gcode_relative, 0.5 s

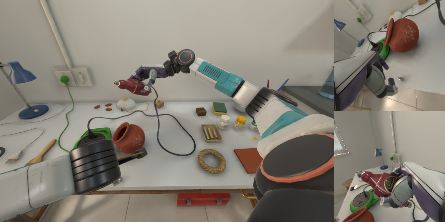R 574 -335 976, 8 78 -62, 98 6 21, 67, tips 15 11 122, 20 94 122, 3 92 123, -13 94 121, -28 99 99. L 422 -106 800, 0 0 -100, -99 17 0, 12, tips 17 -26 104, 18 -69 105, 7 -36 86, -9 -31 78, -18 -32 70. Camera 140 -63 1201, 57 -59 -58, -72 -70 0

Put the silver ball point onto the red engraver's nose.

T1 G91 G1 X0.0 Y0.0 Z0.0 A0.0 B0.0 C0.0 S51.8
T2 G91 G1 X-12.9 Y-6.7 Z-24.1 A0.0 B0.0 C0.0 S12.7
